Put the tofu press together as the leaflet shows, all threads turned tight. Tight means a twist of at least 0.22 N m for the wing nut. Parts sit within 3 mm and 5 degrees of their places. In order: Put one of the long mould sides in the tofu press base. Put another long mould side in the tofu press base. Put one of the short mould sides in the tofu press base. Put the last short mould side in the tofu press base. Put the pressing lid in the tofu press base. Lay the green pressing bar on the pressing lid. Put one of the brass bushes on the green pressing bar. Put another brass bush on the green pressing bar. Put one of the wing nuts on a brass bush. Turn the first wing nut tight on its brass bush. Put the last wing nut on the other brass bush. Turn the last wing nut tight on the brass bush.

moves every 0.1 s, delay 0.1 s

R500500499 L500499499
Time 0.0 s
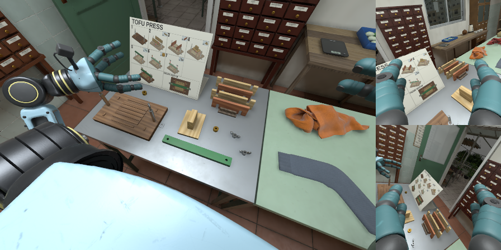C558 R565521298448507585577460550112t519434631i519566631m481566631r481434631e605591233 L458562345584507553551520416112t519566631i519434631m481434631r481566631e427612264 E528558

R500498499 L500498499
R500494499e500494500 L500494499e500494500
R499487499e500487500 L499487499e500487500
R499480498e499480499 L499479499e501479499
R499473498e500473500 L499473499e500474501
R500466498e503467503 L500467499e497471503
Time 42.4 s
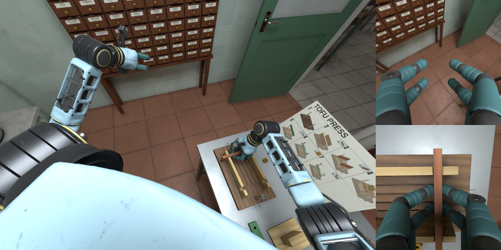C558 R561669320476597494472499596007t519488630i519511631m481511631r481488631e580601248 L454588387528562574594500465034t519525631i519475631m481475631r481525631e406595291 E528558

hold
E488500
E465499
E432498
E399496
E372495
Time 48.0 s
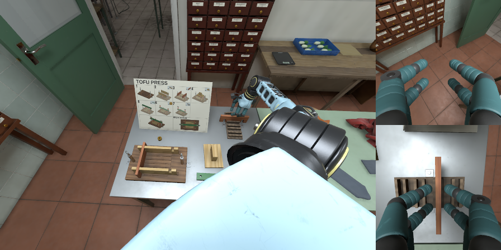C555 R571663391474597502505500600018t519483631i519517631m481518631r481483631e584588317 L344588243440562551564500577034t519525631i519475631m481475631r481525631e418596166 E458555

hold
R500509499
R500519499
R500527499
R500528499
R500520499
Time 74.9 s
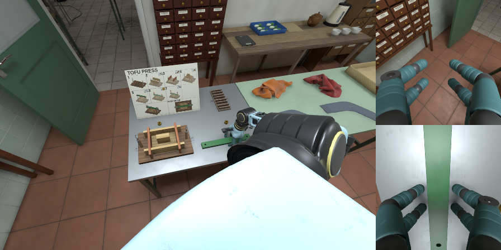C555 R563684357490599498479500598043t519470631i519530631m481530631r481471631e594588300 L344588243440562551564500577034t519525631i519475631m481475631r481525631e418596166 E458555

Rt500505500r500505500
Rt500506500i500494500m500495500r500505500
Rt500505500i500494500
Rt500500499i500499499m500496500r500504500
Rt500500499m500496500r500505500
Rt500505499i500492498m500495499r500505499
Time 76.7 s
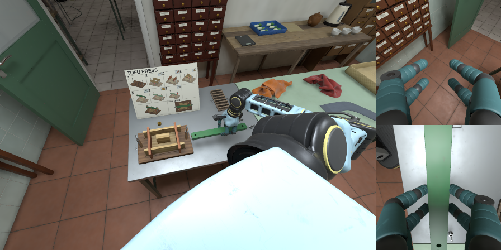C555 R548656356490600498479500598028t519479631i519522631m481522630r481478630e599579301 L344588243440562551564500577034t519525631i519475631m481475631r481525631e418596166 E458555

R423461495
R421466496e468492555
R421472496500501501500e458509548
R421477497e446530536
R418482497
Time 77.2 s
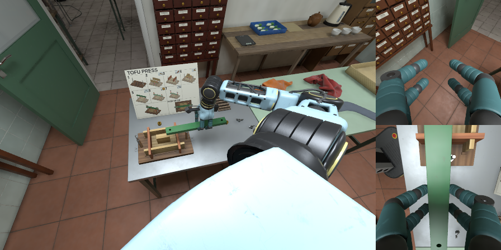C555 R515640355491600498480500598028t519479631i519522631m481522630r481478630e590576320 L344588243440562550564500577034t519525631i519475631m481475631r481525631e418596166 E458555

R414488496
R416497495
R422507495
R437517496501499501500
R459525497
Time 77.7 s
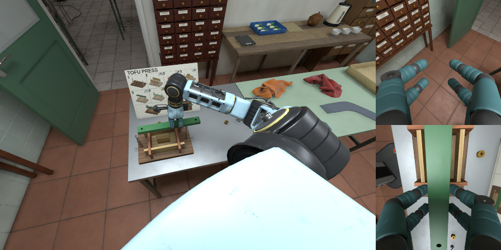C555 R485638354491600497480501598028t519479631i519522631m481522630r481478630e562592328 L344588243440562550564500577034t519525631i519475631m481475631r481525631e418596165 E458555

R479524498
R492516499
hold
hold
hold
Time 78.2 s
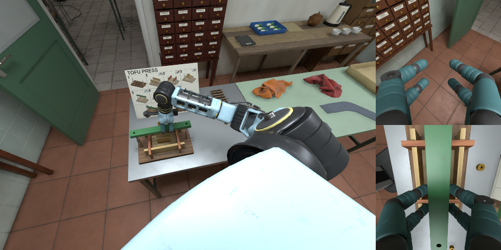C555 R474646353490599498479500598028t519479631i519522631m481522630r481478630e551597328 L344588243440562551564500577034t519525631i519475631m481475631r481525631e418596165 E458555

hold
hold
R502501499500500501500
R501503499
R501505499
R501506500500500501500
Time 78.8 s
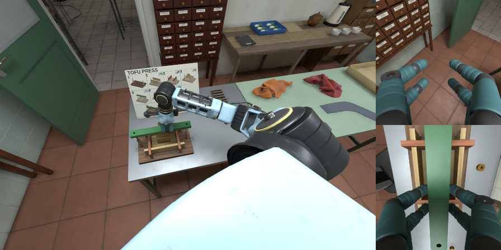C555 R474647353490599498479500598028t519479631i519522631m481522630r481478630e552597328 L344588243440562551564500577034t519525631i519475631m481475631r481525631e418596165 E458555

R501506500
R501506500
R501507499
R501507499
R501507499
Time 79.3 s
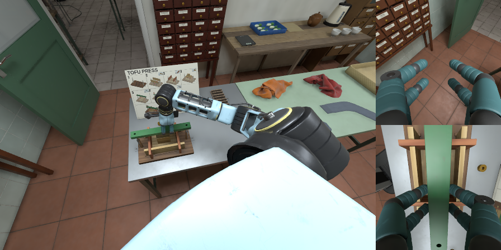C555 R474649353489599498479500598028t519479631i519522631m481522630r481478630e552597327 L344588243440562551564500577034t519525631i519475631m481475631r481525631e418596165 E458555

R501507499
R501507499
R501507499
R501507499
R501506499
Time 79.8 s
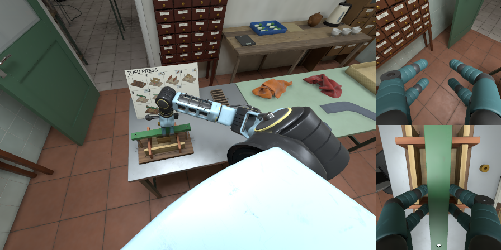C555 R474653353489599498479500598028t519479631i519522631m481522630r481478630e552598326 L344588243440562551564500577034t519525631i519475631m481475631r481525631e418596165 E458555

R501506500
R501507500
R501507500
R501507499
R501506499
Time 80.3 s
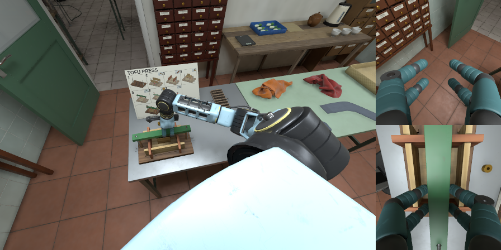C555 R474656353489599498479500598028t519479631i519522631m481522630r481478630e552599326 L344588243440562551564500577034t519525631i519475631m481475631r481525631e418596165 E458555

R501507500
R501507500
R501507500
R501506499
Rt500519493r500527488
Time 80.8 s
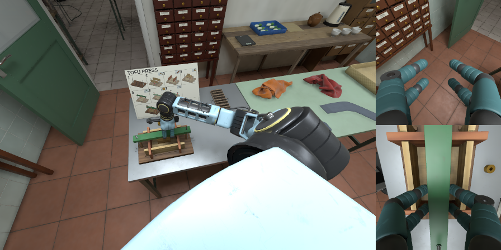C555 R474659353489599498479500598028t519479631i519522631m481522630r481478630e551599325 L344588243440562551564500577034t519525631i519475631m481475631r481525631e418596165 E458555

hold
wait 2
R501501500t500515495i500475490m500477491r500522491
Rt500506498i500490497m500491497r500509497
R502500500t500499500i500501500m500501500r500499500
R502498500t500497500i500503500m500503500r500497500
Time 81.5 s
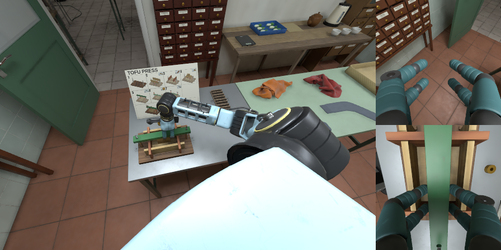C555 R474659353489599498479500598029t519478631i519523631m481523630r481478630e551600325 L344588243440562551564500577034t519525631i519475631m481475631r481525631e418596166 E458555

R502490500t500496500i500505500m500505500r500496500
R501480501
R498465505499503503500t500497500m500502500
R494456513499507507500r500498500
R486459526498514514500
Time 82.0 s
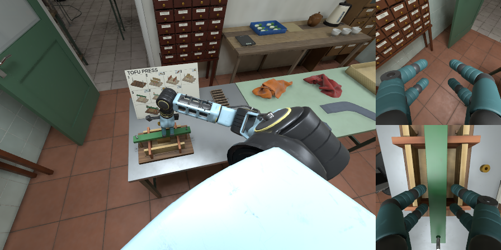C555 R474652354487599498481500598039t519473631i519528631m481528631r481474630e552599326 L344588243440562551564500577034t519525631i519475631m481475631r481525631e418596166 E458555

R479470539498520521500m500501501
R474491550499526527500r500499501
R470509557502530531500
R470529557504531532500t500499500
R472543554507530530500
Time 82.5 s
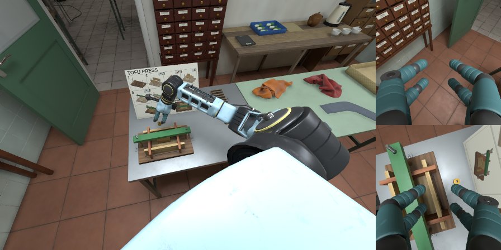C555 R463645371457590505512500599040t519472631i519528631m481529631r481472631e551599326 L344588243440562551564500577034t519525631i519475631m481475631r481525631e418596165 E458555

R477555545507525525500
R483560534507520519500
R490555521506513512500
R495546511505508507500
R499530504
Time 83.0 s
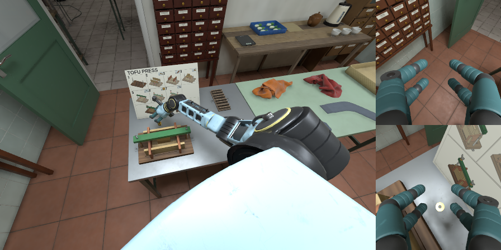C555 R455666388438574526540501592041t519471631i519528631m481529631r481472631e540605319 L344588243440562551564500577034t519525631i519475631m481475631r481525631e419596165 E458555

hold
R501506499501501500500
hold
hold
hold
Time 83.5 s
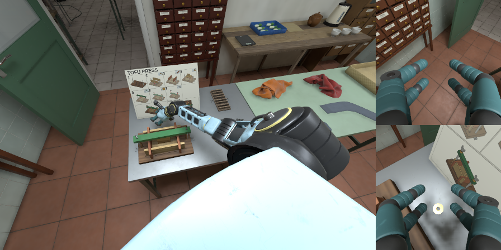C555 R454671388437572529542500591041t519471631i519528631m481529631r481472631e537605318 L344588243440562551564500577034t519525631i519475631m481475631r481525631e418596166 E458555

R501509499t500501500i500497499m500496499r500503499
R502519499t500507499i500487497m500487497r500513497
R502527499t500502500i500497499m500496499r500504499
R501528499t500509498i500487497m500487497r500513497
R501520500t500499501i500502501m500502501r500498501
R501511499t500505499i500492499m500493499r500507499
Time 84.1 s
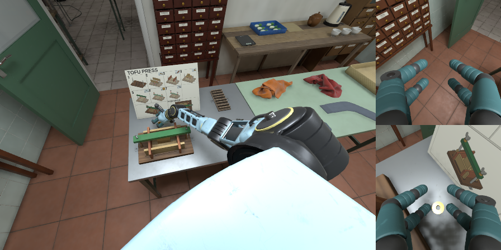C555 R454678388437572529542500591028t519476630i519521629m481521630r481480630e532604319 L344588243440562551564500577034t519525631i519475631m481475631r481525631e418596166 E458555

Rt500498501i500506502m500506502r500493502
Rr500495501
Rm500507501r500493501
Rm500503501r500496501
Rt500504500i500496500m500495500r500504500
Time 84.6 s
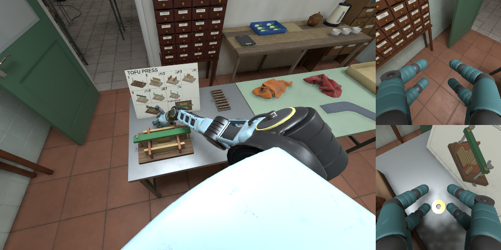C555 R454681388437572529542500591030t519477631i519523631m481523631r481477631e529604319 L344588243440562551564500577034t519525631i519475631m481475631r481525631e418596166 E458555

Rm500495500r500504500
Rt500504500m500494500r500505500
Rt500504500i500496500m500495500r500505500
Rt500504500i500496500m500495500
Rt500504500i500496500m500495500r500505500
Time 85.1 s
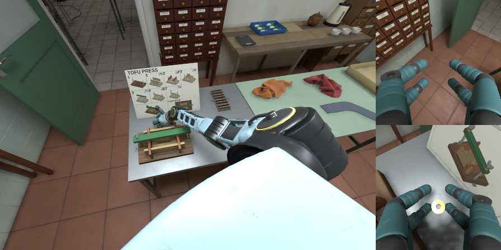C555 R454681388437572529542500591020t519482631i519518631m481518631r481481631e529604319 L344588243440562551564500577034t519525631i519475631m481475631r481525631e418596166 E458555

Rt500504500i500496500m500499500r500499500
Rt500504500i500496500r500500499
Rt500504500i500496500m500500499r500500499
Rt500504500i500496500
Rt500504500i500496500r500500501
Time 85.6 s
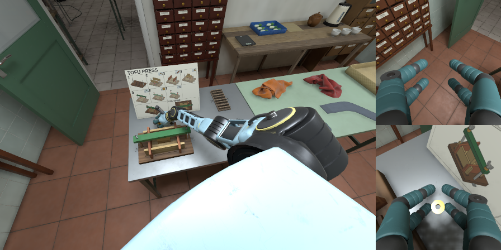C555 R454681388437572529542500591008t519488631i519512631m481518631r481481631e529604319 L344588243440562551564500577034t519525631i519475631m481475631r481525631e418596166 E458555

Rt500504500i500496500r500499500
Rt500504500i500496500
Rt500504500i500496500
Rt500503500i500496500
Rt500501499i500497498m500495499r500504499
Rt500501499i500496498r500505499
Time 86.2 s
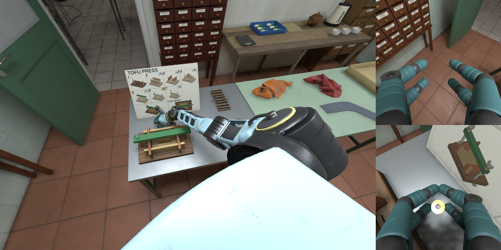C555 R454681388437572529542500591000t519494631i519508631m481518631r481480631e529604319 L344588243440562551564500577034t519525631i519475631m481475631r481525631e418596166 E458555

hold
Rt500503499i500496499m500495499r500505499
Ri500496498r500505499
hold
Ri500496498
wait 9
Rt500502499
hold
hold
hold
hold
Ri500497498
hold
hold
hold
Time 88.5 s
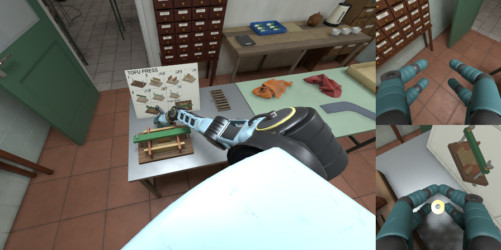C555 R454681388437572529542500591000t519494630i519507630m481517631r481481631e529604319 L344588243440562551564500577034t519525631i519475631m481475631r481525631e418596166 E458555

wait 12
R500498500i500496499
hold
R500491499
R500481498
R499464493m500495498
R496445485e538508495
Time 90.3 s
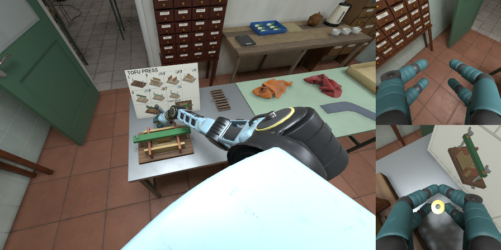C555 R454678388437572529542500591000t519494630i519507630m481517631r481482631e531604318 L344588243440562551564500577034t519525631i519475631m481475631r481525631e419596165 E458555

R490432473e538508492
R484426462e531507490
R479426452
R476429445
R473437438
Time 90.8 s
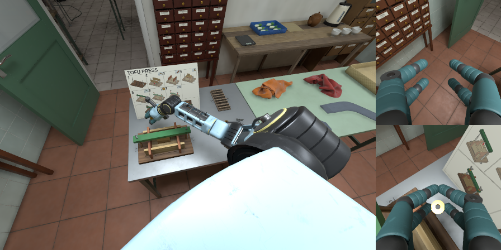C555 R449654378437572530542499591000t519494630i519507630m481516631r481481631e544608315 L344588243440562551564500577034t519525631i519475631m481475631r481525631e418596165 E458555

R471446433
R472463435
R475485442
R481507455
R488523471
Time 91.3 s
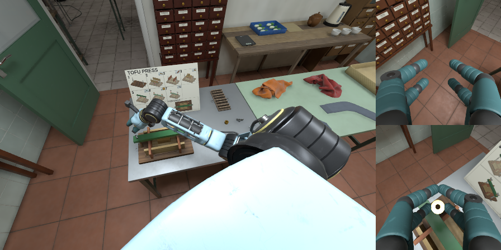C555 R437636352438572530542499591000t519494630i519507630m481516631r481481631e542612307 L344588243440562551564500577034t519525631i519475631m481475631r481525631e418596166 E458555

R494526485e499503491
R499519494i500497499
hold
hold
Rt500501499
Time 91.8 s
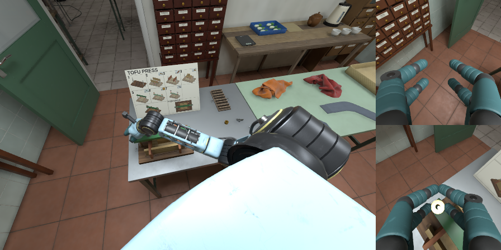C555 R435643346437572529542500591000t519494630i519507631m481516631r481481631e541613303 L344588243440562551564500577034t519525631i519475631m481475631r481525631e418596166 E458555

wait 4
R502499501
hold
Rt500502500
hold
Ri500496499
Rt500503499
hold
R502501500i500496498
R502502501
R501505501t500502499
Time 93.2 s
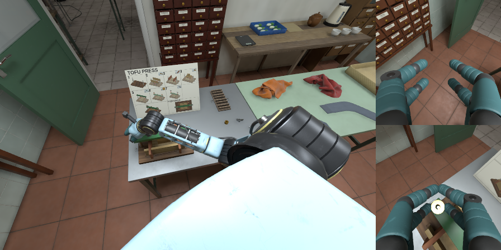C555 R435643346437572529542500591000t519494631i519507631m481516631r481481631e541613303 L344588243440562551564500577034t519525631i519475631m481475631r481525631e418596166 E458555

R501506501i500497498
R501507500
R502507500
R502507499
R502507499
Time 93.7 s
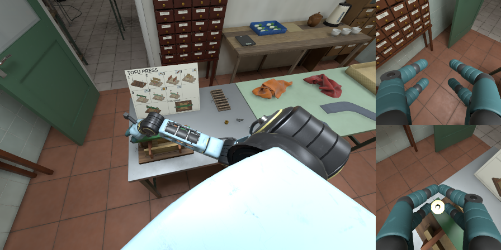C555 R435646347437572529542500591000t519494631i519507630m481516631r481481631e541613303 L344588243440562551564500577034t519525631i519475631m481475631r481525631e418596166 E458555

R501507499
R501507500
R501507500
R502507500
R502507500
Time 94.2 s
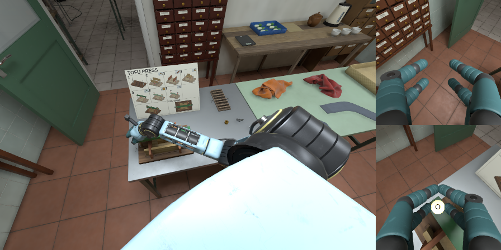C555 R435649347437572529542500591000t519494631i519507630m481516631r481481631e541614302 L344588243440562551564500577034t519525631i519475631m481475631r481525631e418596166 E458555

R502507500
R501507500
R501506499
hold
hold
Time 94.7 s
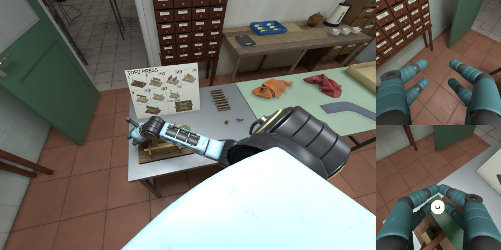C555 R435652347437572529542500591000t519494631i519507630m481516631r481481631e541614302 L344588243440562551564500577034t519525631i519475631m481475631r481525631e418596166 E458555

hold
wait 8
R501501500t500499500i500500499m500497499r500503499
R501500500t500491501i500508501m500502500r500499500
R501498500t500484501i500515501m500506500r500495500
R502488501t500484500i500516501m500507500r500494500
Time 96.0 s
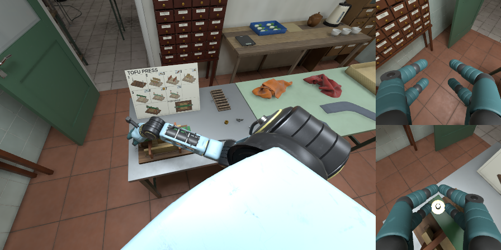C555 R435652347437572529542500591001t519492631i519509630m481517631r481482631e540614302 L344588243440562551564500577034t519525631i519475631m481475631r481525631e418596166 E458555

R504477501i500511500m500506500r500494501
R516466505500501501500m500503500r500497501
R531462510500503501500t500499500r500499500
R552466517501506501500e542495505
R568474523501508502500
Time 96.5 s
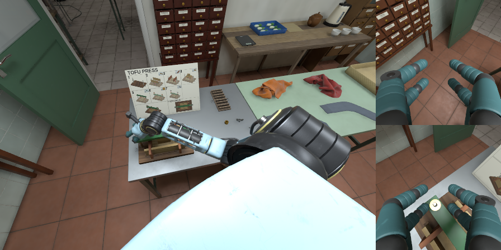C555 R439643348437572530543500590032t519476631i519524631m481524631r481476631e544613303 L344588243440562551564500577034t519525631i519475631m481475631r481525631e419596166 E458555

R580484528501509502500
R585493529501510502500
R587499530501510501500
R587504530502510501500e564473484
R587507530502510501500e560469482
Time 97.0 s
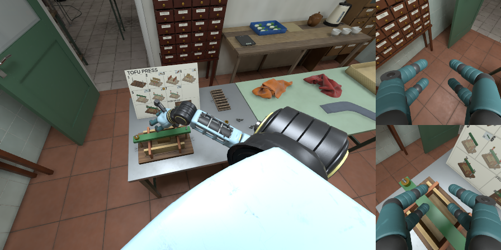C555 R468637358439570538554501584032t519476631i519524631m481524631r481476631e568609300 L344588243440562551564500577034t519525631i519475631m481475631r481525631e418596166 E458555

R586510530502511501500e554468480
R586513530502511501500
R587515530502511501500
R587518530502511501500
R587520530502511501500
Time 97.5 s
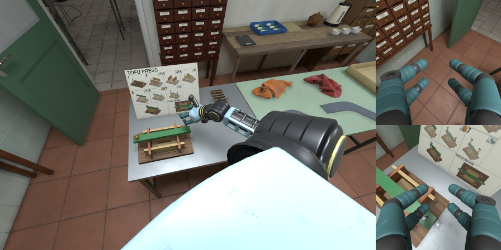C555 R499640369443568546564500577032t519476631i519524631m481524631r481476631e589596293 L344588243440562551564500577034t519525631i519475631m481475631r481525631e418596166 E458555

R586523530502511501500e526466497
R585527529502511501500
R584530529502511501500e515472510
R583534530502511500500e501498500
R578539528502510500500e486525491
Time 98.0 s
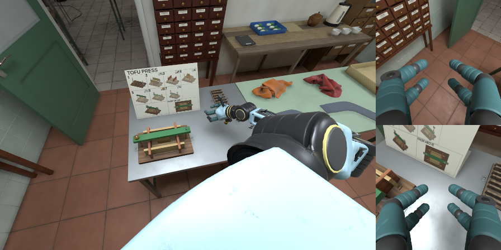C555 R535651382449566555574501567032t519476631i519524631m481524631r481476631e600582292 L344588243440562551564500577034t519525631i519475631m481475631r481525631e418596166 E458555

R569544524502509500500
R550544516502507501500
R531541509
R514529503
hold
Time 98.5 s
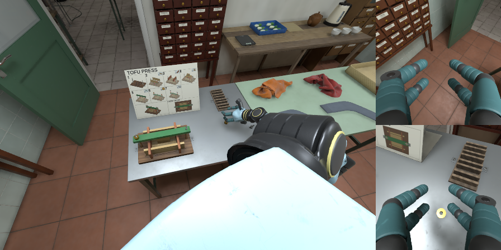C555 R561667391455564562581500558032t519476631i519524631m481524631r481476631e591595290 L344588243440562551564500577034t519525631i519475631m481475631r481525631e417596166 E458555

R501506499
hold
hold
hold
hold
hold
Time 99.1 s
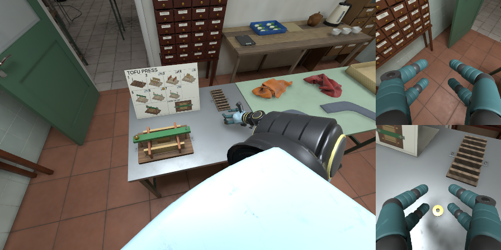C555 R562671391456564563582500558032t519476631i519524631m481524631r481476631e588597291 L344588243440562551564500577034t519525631i519475631m481475631r481525631e418596166 E458555

R499500499
hold
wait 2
R501509499
R501518499
R501526499
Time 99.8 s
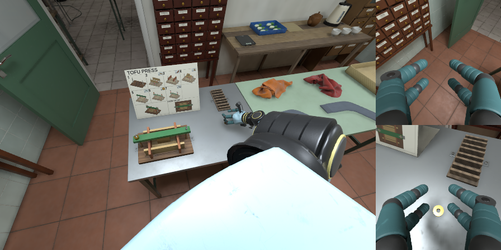C555 R562671391456564563582500558032t519476631i519524631m481524631r481476631e588598291 L344588243440562551564500577034t519525631i519475631m481475631r481525631e418596166 E458555

R500527499
R500520499
R500512498
hold
hold
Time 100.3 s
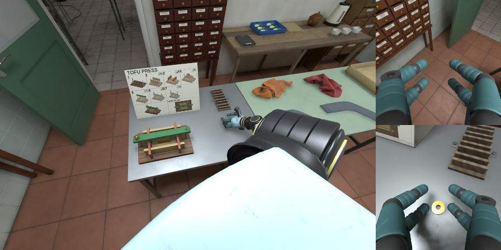C555 R562680391456564563582500558032t519476631i519524631m481524631r481476631e581603293 L344588243440562551564500577034t519525631i519475631m481475631r481525631e418596166 E458555

hold
hold
R500499500t500505500i500495500m500495500r500504500
hold
Rt500505500r500504500
Rt500505500i500495500m500495500r500504500
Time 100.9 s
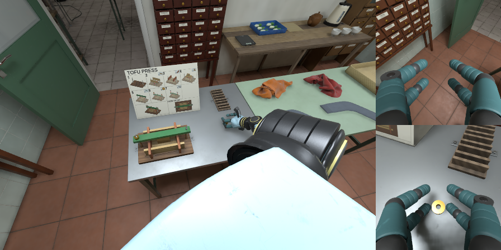C555 R562681391456564563582500558024t519480631i519520631m481520631r481479631e581603293 L344588243440562551564500577034t519525631i519475631m481475631r481525631e418596166 E458555

Rt500505500i500495500m500495500r500504500
Rt500505500r500504500
Rt500505500i500495500m500501500r500499500
Rt500505500i500495500
Rt500505500
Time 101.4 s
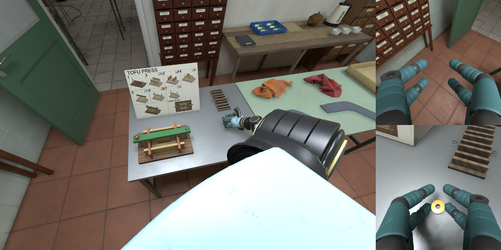C555 R562681391456564563582500558010t519488631i519514631m481519631r481480631e581603293 L344588243440562551564500577034t519525631i519475631m481475631r481525631e418596166 E458555

Rt500505500i500495500
Rt500505500i500495500
Rt500505500i500495500
Rt500503500i500495500
Rt500502499i500498499m500497499r500503499
Rt500504498i500494497m500493498r500507498
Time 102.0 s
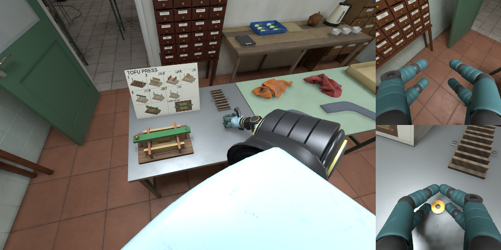C555 R562681391456564563582500558000t519494631i519508631m481519631r481480631e581603293 L344588243440562551564500577034t519525631i519475631m481475631r481525631e418596166 E458555

Rt500501499i500496499m500495500r500505500
Rt500502500i500496499m500498500r500502500
Rt500504499i500494498m500496499r500504499
R501498499t500504498
hold
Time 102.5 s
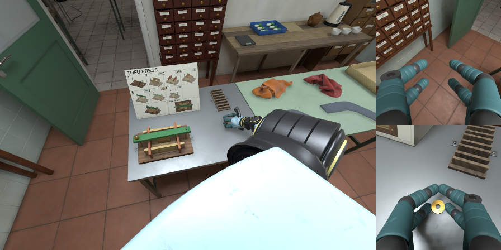C555 R562681391456564563582500558000t519495632i519507631m481517631r481481631e581603293 L344588243440562551564500577034t519525631i519475631m481475631r481525631e418596166 E458555

R500492499
R499481499
R492464496500498500500
R481447489500496500500e541463488
R466436482500492500500t500503499i500495498e547451491
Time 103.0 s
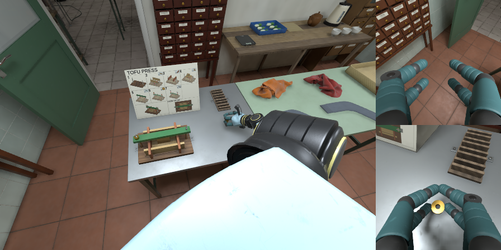C555 R561676391456564563582500558000t519495631i519507631m481517631r481481631e585600291 L344588243440562551564500577034t519525631i519475631m481475631r481525631e418596166 E458555

R451434474500489501500e543447496
R439436469500485501500e528463492
R432441465500484501500e513482487
R429445464500483501500i500496498e505494488
R428450464500483501500
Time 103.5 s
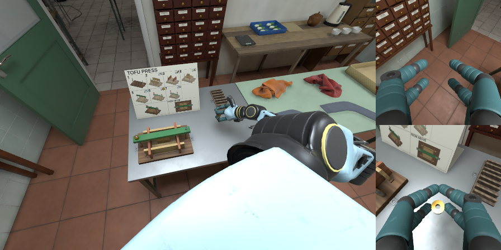C555 R540649380446565554571500571000t519495631i519507631m481517631r481481631e599584287 L343588243440562551564500577034t519525631i519475631m481475631r481525631e418596166 E458555

R425457463500482501500t500502499
R423465462500481500500
R424479462500481500500i500496498
R430495465500483501500
R445511473500486501500
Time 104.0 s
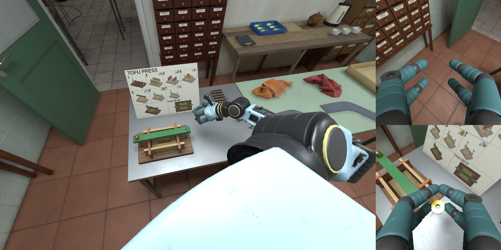C555 R510635365435565540552500586000t519494631i519507631m481517631r481481631e599585289 L344588243440562551564500577034t519525631i519475631m481475631r481525631e418596166 E458555

R465525482
R482526490500494500500
R493519495
hold
hold
